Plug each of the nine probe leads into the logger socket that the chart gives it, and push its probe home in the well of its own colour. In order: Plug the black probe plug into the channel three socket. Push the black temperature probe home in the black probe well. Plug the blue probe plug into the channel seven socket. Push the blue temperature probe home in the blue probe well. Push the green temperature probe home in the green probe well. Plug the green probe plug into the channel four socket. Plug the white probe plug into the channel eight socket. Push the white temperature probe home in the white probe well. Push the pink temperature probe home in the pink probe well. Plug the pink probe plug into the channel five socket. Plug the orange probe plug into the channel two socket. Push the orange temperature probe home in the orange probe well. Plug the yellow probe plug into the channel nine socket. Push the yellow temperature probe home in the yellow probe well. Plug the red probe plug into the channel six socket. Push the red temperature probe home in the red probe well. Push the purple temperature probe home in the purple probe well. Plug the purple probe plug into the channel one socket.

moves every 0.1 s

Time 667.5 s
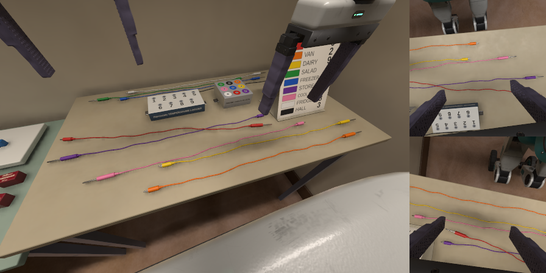C550 R543550319500600500406500466128e607488279 L449527314500600500406500466128e412477250

R500500500500500500460 L500500500500500500460
R500500500500500500460 L500500500500500500460
R500500500500500500460 L500500500500500500460
R500500500500500500460 L500500500500500500460
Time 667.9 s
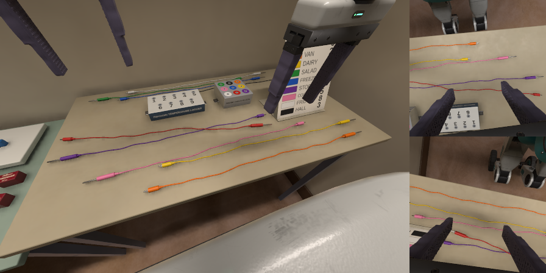C550 R543550319500600500406500466089e607488279 L449527314500600500406500466082e412477250

R500500500500500500460 L500500500500500500460
R500500500500500500460 L500500500500500500460
R500500500500500500460 L500500500500500500468
R500500500500500500469
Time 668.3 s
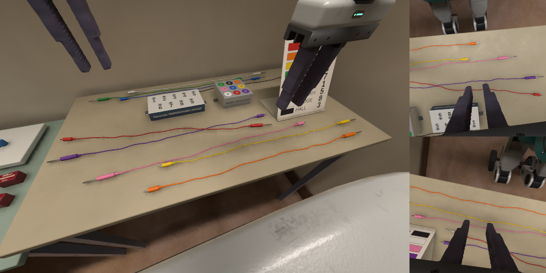C550 R543550319500600500406500466033e607488279 L449527314500600500406500466021e412477250

hold
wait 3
R500499500 L500499500
R500494500e500494500 L500494500e500494500
R500486500e500486500 L500486500e500486500
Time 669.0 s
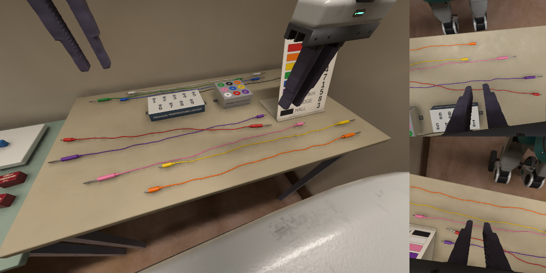C550 R543550319500600500406500466021e607489279 L449527314500600500406500466021e412478250

R500479500e500480500 L500479500e500480500
R500476500e499478499 L500476500e501478500
R500476500e499478499 L500476500e501479500
R500481500e500480500 L500481500e500480500
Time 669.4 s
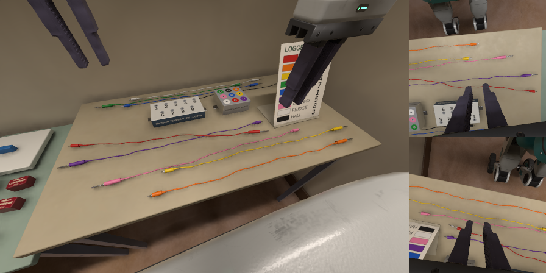C550 R543548319500600500406500466021e607488279 L449525314500600500406500466021e413478250

R500488500e501484501 L500489500e498483500
hold
hold
R500501500 L500500500
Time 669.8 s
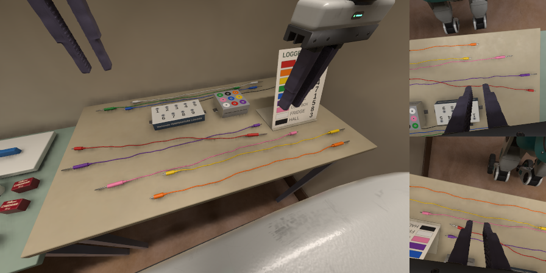C550 R543550319500600500406500466021e607488279 L449527314500600500406500466021e412477250

hold
hold
B496500500
B485500500
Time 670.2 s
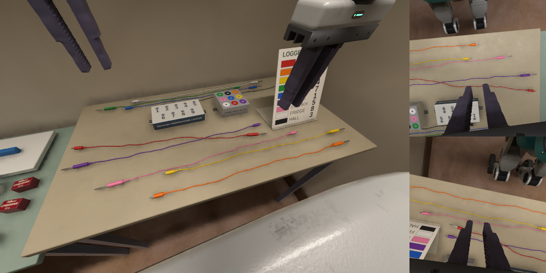C550 R543550318500600500406500466021e607488279 L449527314500600500406500466021e412477250

B469500500
B457500500
B454500500
B460500500
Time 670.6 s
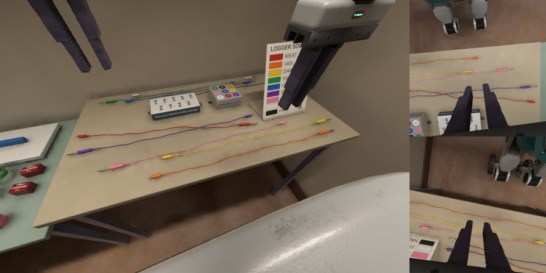C550 R543550319500600500406500466021e607488280 L449527314500600500406500466021e412477251

B475500500
B492500499
B501500492
B502500481
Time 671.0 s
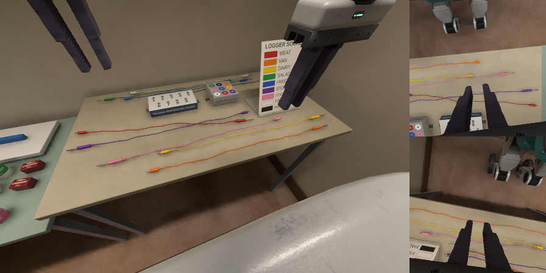C550 R543550318500600500406500466021e607488279 L449527314500600500406500466021e412477249

B501500469
R502499498 B500500458
L501500501 B500500448
B500500440
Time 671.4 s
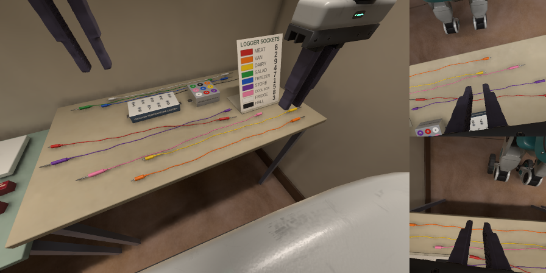C550 R543550318500600500406500466021e606488281 L449527314500600500406500466021e412477248

R501500500 L501500500 B500500434
B499500429
B499500425
B500500422
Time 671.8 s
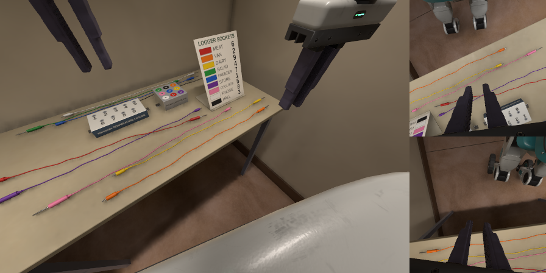C550 R543550319500600500406500466021e605488282 L449527314500600500406500466021e412477248

B500500422
R500500500 L500500501 B500500424
B500500427
B500500432
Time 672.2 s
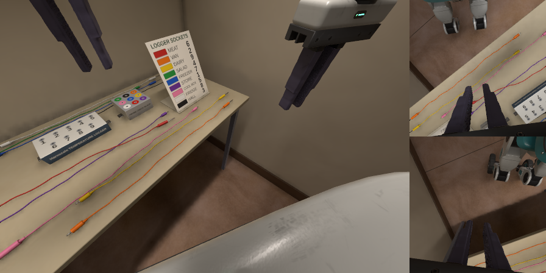C550 R544550318500600500406500466021e606488282 L449527314500600500406500466021e412477248

B500500439
B500500447
L499500499 B500500456
R499500500 B500500466
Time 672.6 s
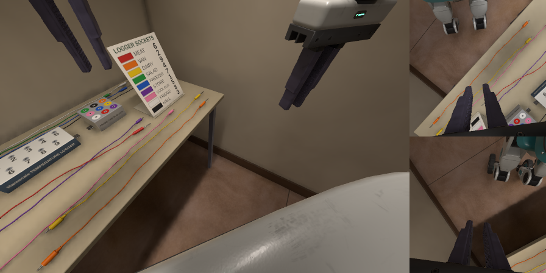C550 R543550318500600500406500466021e607488279 L449527314500600500406500466021e412477250

B500500477
B500500488
R499500500 L499500500 B502500500
B508500512
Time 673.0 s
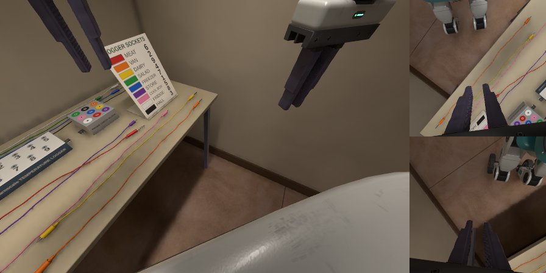C550 R543550319500600500406500466021e607488279 L449527314500600500406500466021e412477251

R499500501 B515500525
L498501501 B522501536
R498500502 B529501547
B535502556
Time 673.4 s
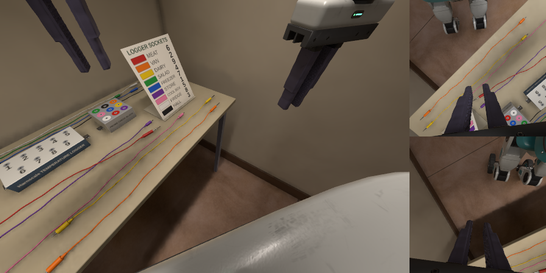C550 R543550319500600500406500466021e609488275 L449527314500600500406500466021e413477250

B539502564
B543503570
L499500500 B545503574
R499500500 B546503576
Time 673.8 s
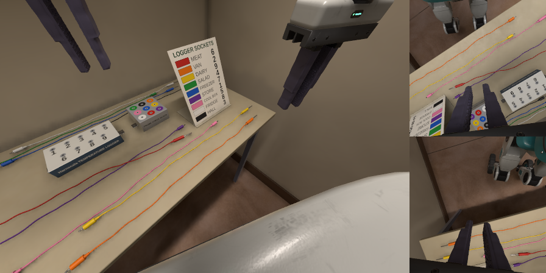C550 R543550319500600500406500466021e609488274 L448527314500600500406500466021e414477250

B547503576
B546503575
B543503571
B540503566
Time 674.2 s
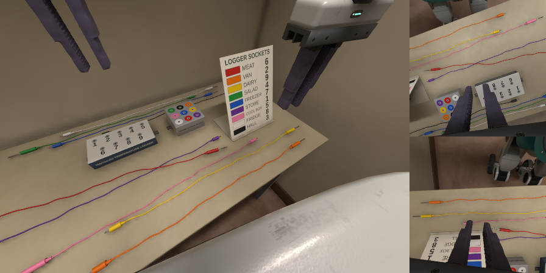C550 R543550319500600500406500466021e609487274 L448527314500600500406500466021e414477250

B535503558
B530502549
R501500499 B524501539
B517500528
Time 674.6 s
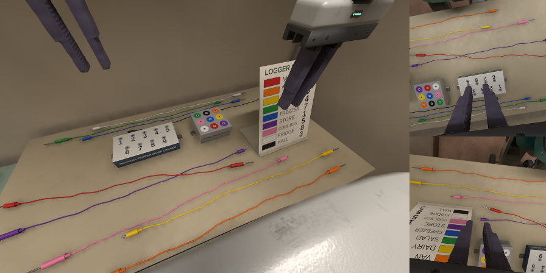C550 R543550319500600500406500466021e608487277 L449527314500600500406500466021e413477250

B509500516
R502499498 L502499499
hold
hold
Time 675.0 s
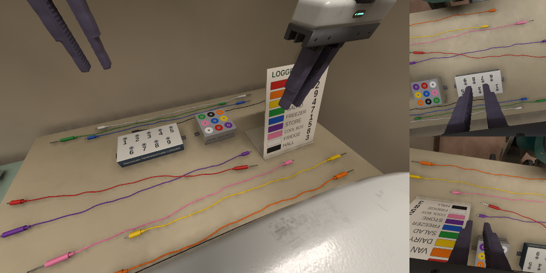C550 R543550318500600500406500466021e607488279 L449527314500600500406500466021e412477250

hold
R499501501
hold
hold
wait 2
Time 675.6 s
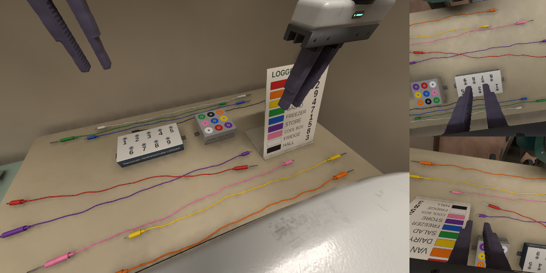C550 R543550319500600500406500466021e607488279 L449527314500600500406500466021e412477250

L500502502501502500500
L501504504501504500500
L502506506502505500500
L502508508503507500500e500500500
